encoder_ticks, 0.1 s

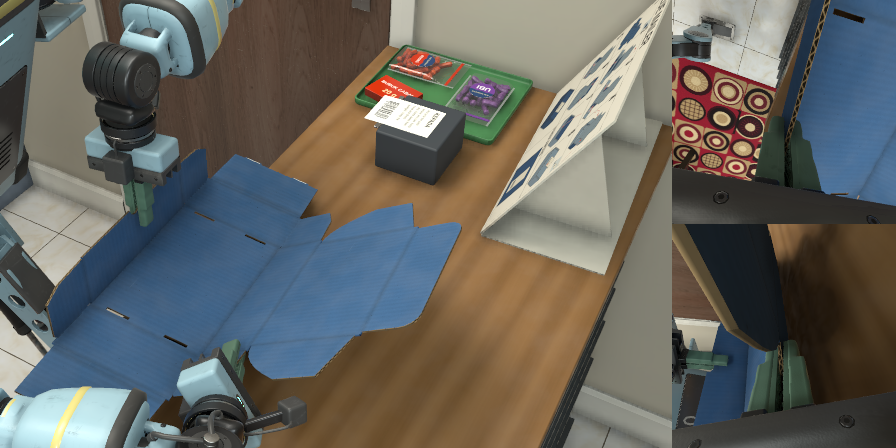R joints 91 27 -72 42 -36 94 -35, 576 -149 94, -32 90 -29, 49 -10 -86, 3. L joints 122 18 -95 115 -84 78 6, 372 -6 134, 2 -11 -99, 100 0 2, 3. Torso joints 451. Base. Camera 933 -725 923, -27 68 -68, 93 36 0
3079,2356,1228,2523,1638,3115,1649,3,3432,2251,972,3352,1097,2939,2116,3,451,0,0,2048

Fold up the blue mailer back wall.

3071,2379,1249,2580,1602,3060,1532,0,3421,2233,955,3318,1086,2944,2103,0,451,0,0,2048
